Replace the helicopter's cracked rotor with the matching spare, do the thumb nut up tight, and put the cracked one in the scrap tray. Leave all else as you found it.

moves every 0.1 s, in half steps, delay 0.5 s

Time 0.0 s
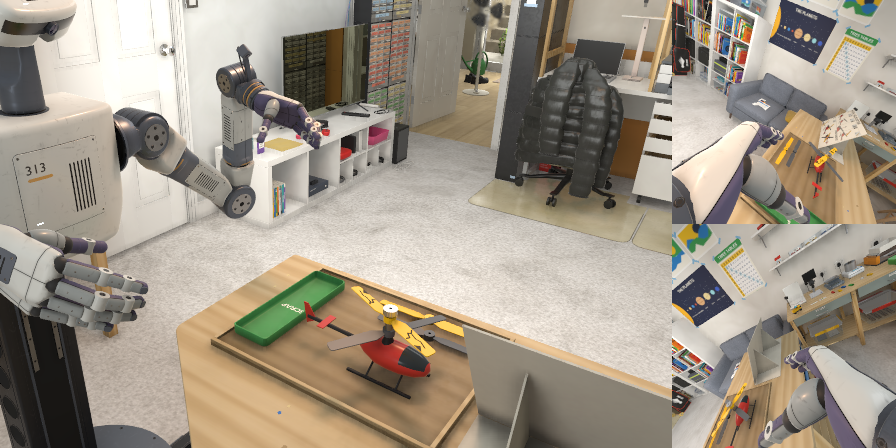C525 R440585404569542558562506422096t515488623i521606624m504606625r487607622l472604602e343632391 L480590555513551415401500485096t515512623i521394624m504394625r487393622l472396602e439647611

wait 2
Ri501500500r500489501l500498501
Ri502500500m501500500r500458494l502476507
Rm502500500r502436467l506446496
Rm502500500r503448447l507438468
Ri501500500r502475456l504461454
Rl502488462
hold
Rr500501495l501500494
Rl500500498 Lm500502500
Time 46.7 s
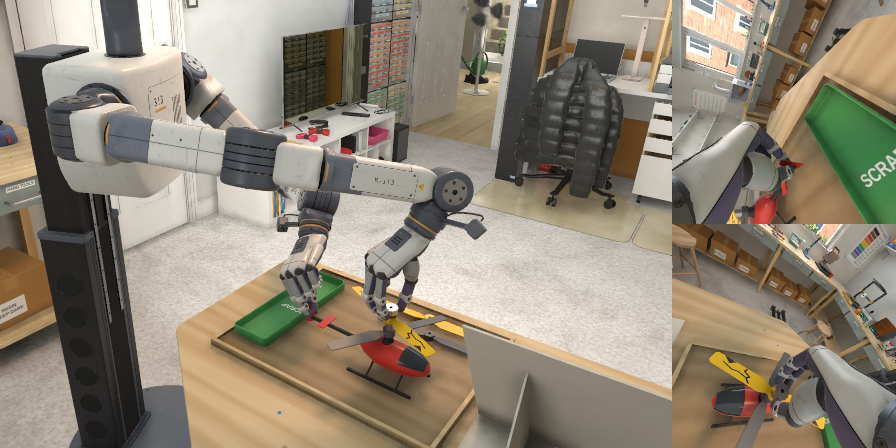C525 R529637466500600500412500453020t515527624i524561626m506563626r490540566l479539559e472575476 L494655492533587462561511579000t516459624i516447625m506455563r490457556l478458551e474629604

R499498498500396500500l500500498e461456434
R500500500500394500500r500500497l500500498
R500500500500394500500
R500500500500394500500t500512497i499495499r500501497l500501498e443472433
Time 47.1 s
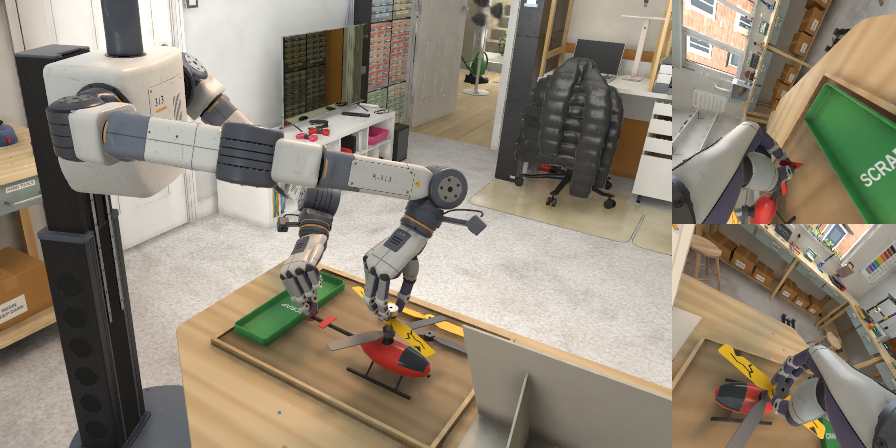C525 R529637466500600500437500422017t516530624i524563625m506563625r490540562l479540556e469570470 L494655492533587462561511579000t515459624i516447625m506455563r490457556l478458551e474629604

R500500500502392501500
R500500500502392501500e432486435
R500500500502394501500r500501499l500501499
R500500500500394500500
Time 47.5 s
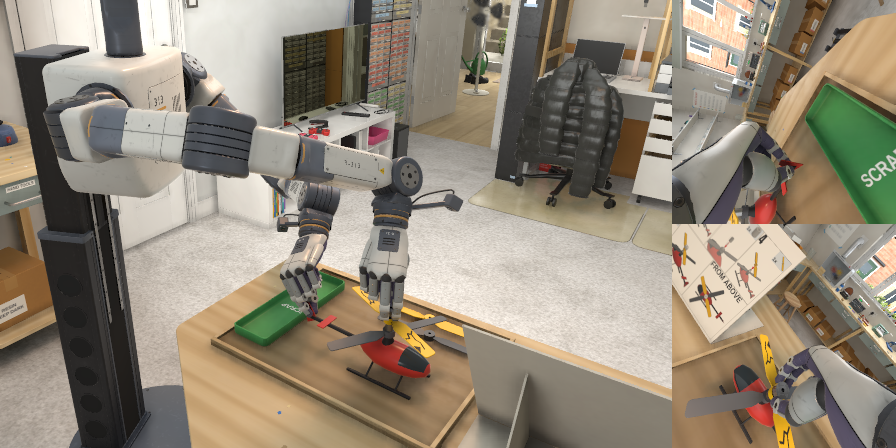C525 R529637466500600499502499400017t516530624i524562625m506562625r490540559l479540553e459562455 L494655492533587462561511579000t515459624i516447626m506455563r490457556l478458551e474629604

R500500500501398498500e439506455
R500500500502410499500t499512496r499501499e456494472
R500500500502428501500
R502500501502436501500
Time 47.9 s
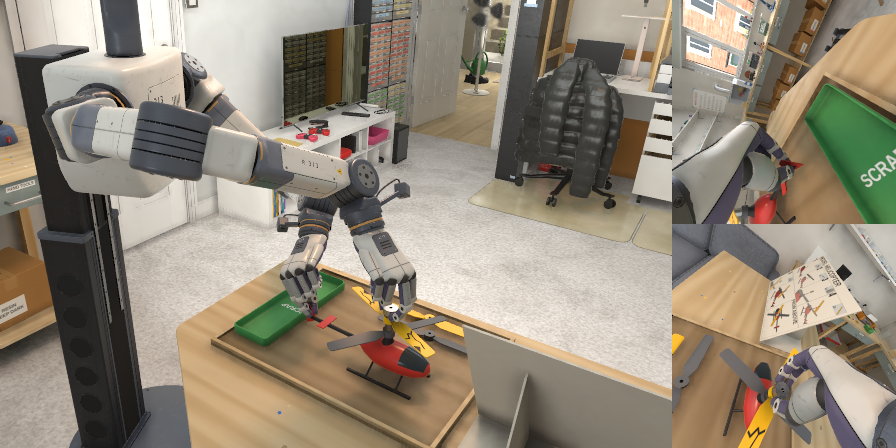C525 R529637466499600500580501440017t516530624i524562625m506562625r490541557l478541552e445559441 L494655492533587462561511579000t515459624i516447625m506455563r490457556l478458551e474629604

R502500499502438501500
R502500499500438500500e487542486
R501500498500438500500e493562488
R501500498500438500500e499562496
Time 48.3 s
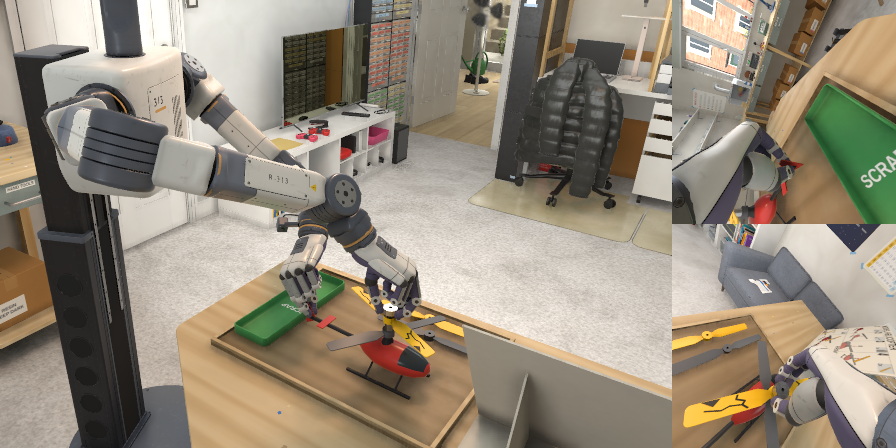C525 R529637466499600499600501494017t515530624i524563625m506563625r490542556l478542551e435559434 L494655492533587462561511579000t516459624i516447625m506455563r490457556l478458551e474629604

R500500500501430498500e513568505 Le504508499
R502498501500418500500e528574520
R502500499500412500500
R500502500500404500500
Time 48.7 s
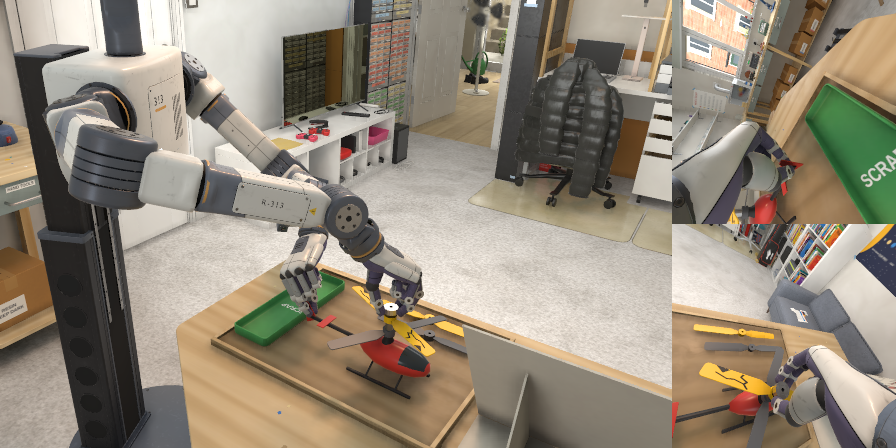C525 R529637466499600499592501539017t515530624i524563625m506562625r489542556l478542551e432567432 L494655492533587462561511579000t516459624i516447625m506455563r490457556l478458551e474628604

R499500502500396500500
R501500502500396500500
R501500502500408500500
R501498502498444501500
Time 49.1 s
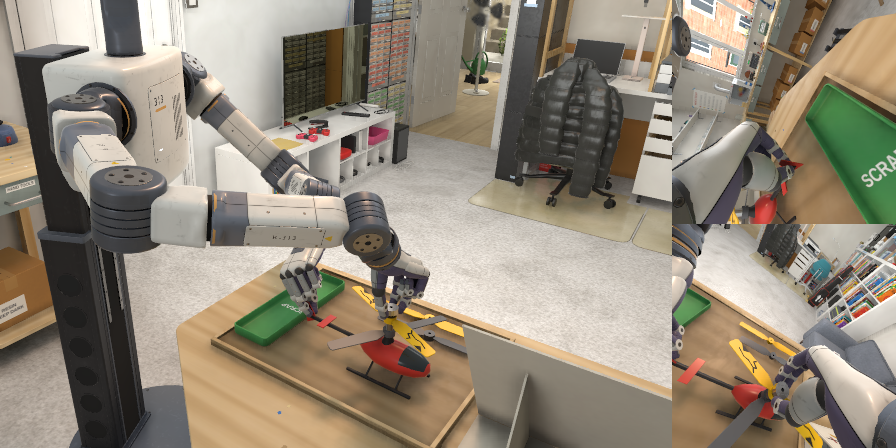C525 R529637466499600500556501583017t515530624i524563625m506562625r489542556l478542551e438581436 L494655492533587462561511579000t516459624i516447625m506455563r490457556l478458551e474628604

hold
hold
R501498498498500499500
Rt499508498i500496499m500496499
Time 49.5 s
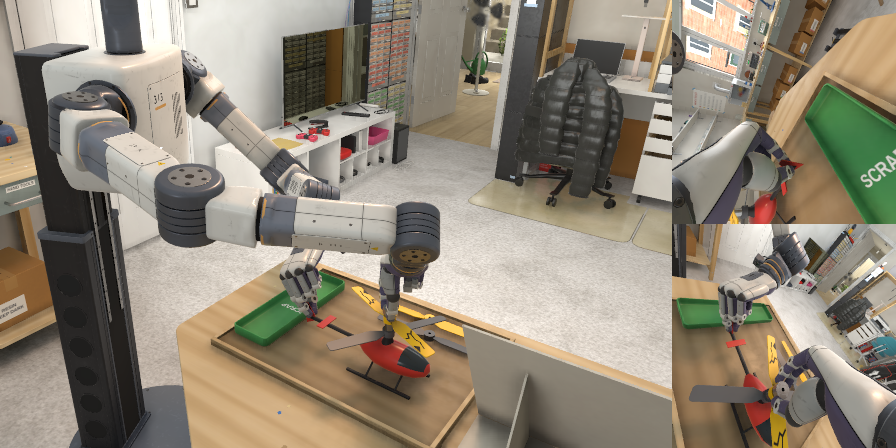C525 R529637466500600501486499599017t515530624i524562625m506562625r489542556l478542551e457583453 L494655492533587462561511579000t516459624i516447625m506455563r490457556l478458551e474628604

R502498501498502499500t500502500i500499500m500499500
R500498500498506499500t500499500i500501500m500501500
R500500500500512500500t500497500i499504500m500503500
R501500498500524500500t500496500i500504500m500504500
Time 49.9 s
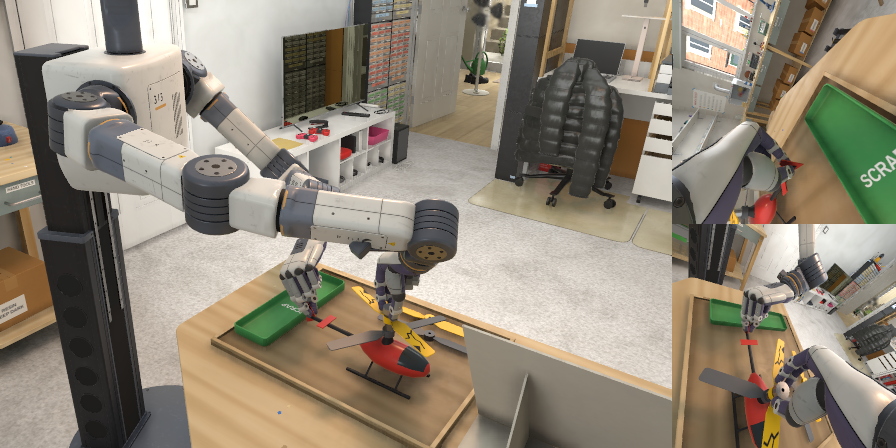C525 R529637466500600500478500597017t515530624i524562625m506562625r489542556l478542551e460582456 L494655492533587462561511579000t516459624i516447625m506455563r490457556l478458551e474628604

R501500498500558500500
R498500499500590500500t500499500i500503500m500503500r500499502l500500502
R497498497501604498500m500502500r500499504l500498504e401496412
R498498499501604498500l500499503
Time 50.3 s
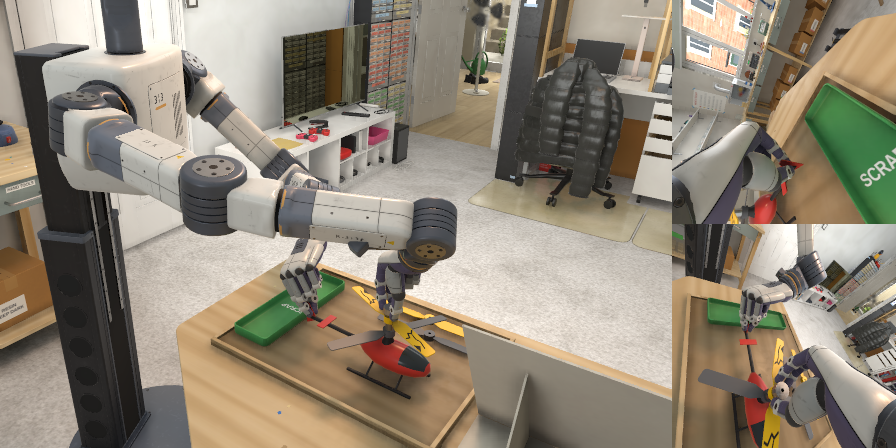C525 R529637466500600500485500599022t515527624i524565625m506564625r489542556l478542551e459582455 L494655492533587462561511579000t516459624i516447625m506455563r490457556l478458551e474628604

R499498502501596498500t500499500m500501500r500499506l501498505
R501498504501586498500
R501498502501578498500r500499505l501499504
R500500500501576498500r500500502e479474486
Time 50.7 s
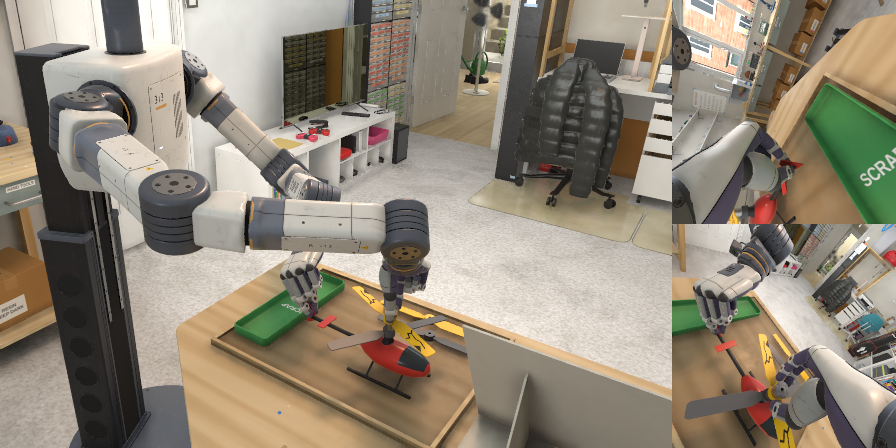C525 R529637466499600499539501592028t515525624i524568625m506568626r490541558l478541553e443583439 L494655492533587462561511579000t516459624i516447625m506455563r490457556l478458551e474628604

R500500500502574501500r500500502
R499500502502576501500
R499500502500580500500
R502498501498582499500
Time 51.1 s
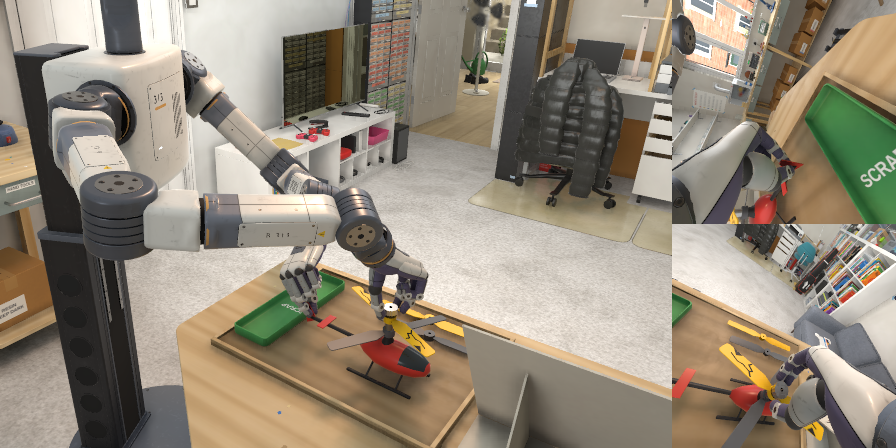C525 R529636466500600499587501549029t515525624i524569625m506569626r490540564l478539558e431579431 L494655492533587462561511579000t516459624i516447625m506455563r490457556l478458551e474628604

R502498499498592499500
R502500499500602500500
R502500501500608500500
R502500501500608500500
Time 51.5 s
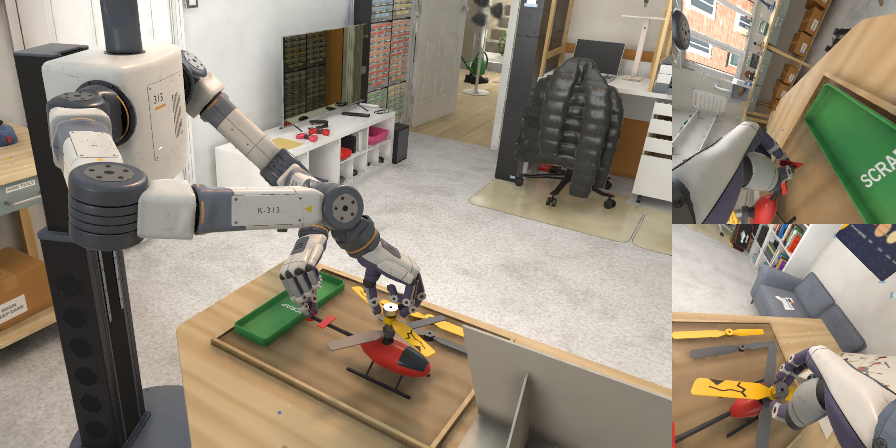C525 R529636466499600500599501487029t515525624i524569625m506569626r490540566l478539559e431576431 L494655492533587462561511579000t516459624i516447625m506455563r490457556l478458551e474628604

R502500501498608501500e576508565
R500500500499610502500
R499498502499608502500e566508573
R498502501499608504500e566488579
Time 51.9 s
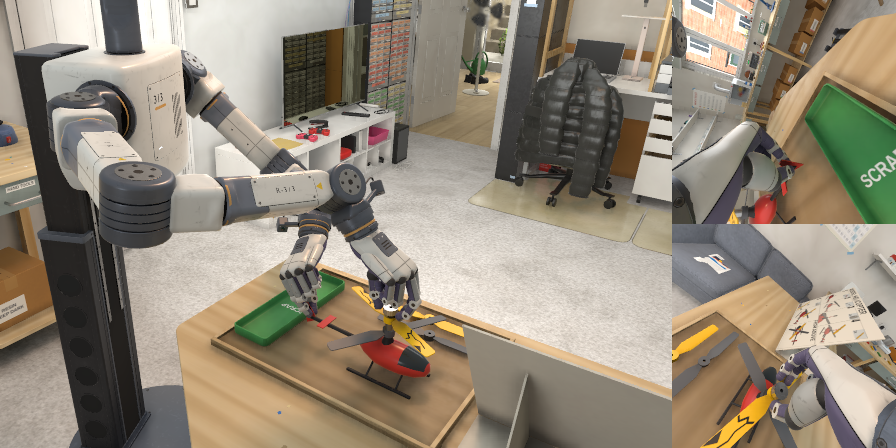C525 R529636466500600501571500429029t515525624i524569625m506569626r490540566l478539559e442578438 L494655492533587462561511579000t516459624i516447625m506455563r490457556l478458551e474628604

R499502502499606504500e561464582
R499498502499604502500e555462583
R500496500500604500500e545478582
R500498500500598500500e536498582
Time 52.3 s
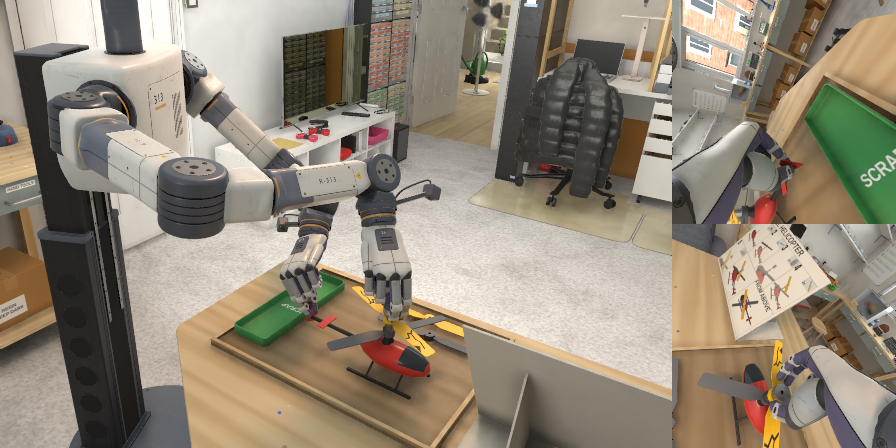C525 R529636466501600500488500401029t515525624i524569625m506569626r490540566l478539559e457581452 L494655492533587462561511579000t516459624i516447625m506455563r490457556l478458551e474628604

R500500500500568500500e525504562
R500498500500530500500
hold
hold
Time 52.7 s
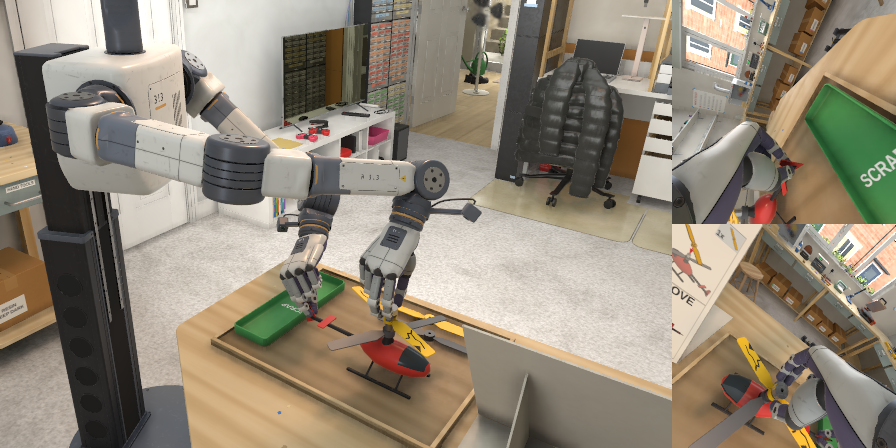C525 R529636466500600500428500431029t515525624i524569625m506569626r490540566l478539559e469574469 L494655492533587462561511579000t516459624i516447625m506455563r490457556l478458551e474628604

hold
hold
R500500500500498500500t500504500i500495500m500494500
R501500498500496500500
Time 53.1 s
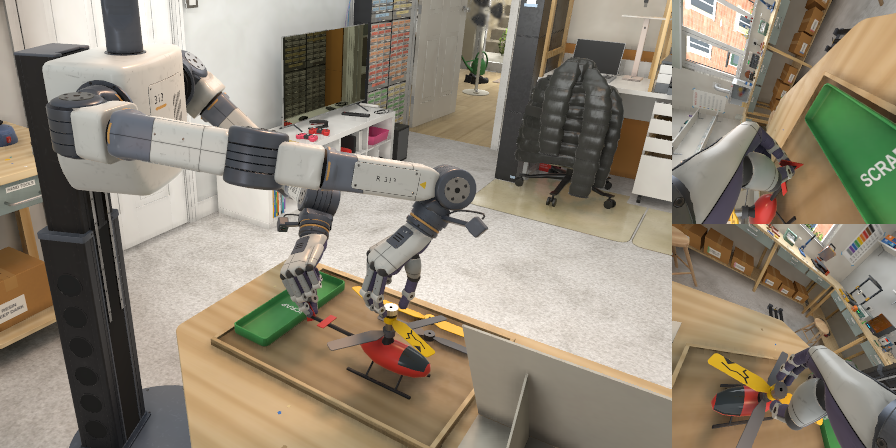C525 R529635467500600500410499457029t515525624i524569625m506569626r490540566l478539559e472575478 L494655492533587462561511579000t516459624i516447625m506455563r490457556l478458551e474628604

Rt500504500i500495500m500494500
R501500498500496500500t500504501i500495500
Rt500499500i500495500m500500499
R500500500500496500500t500501500i500499500m500498499
Rt500506498i499498499m500495498r500500499l500500499
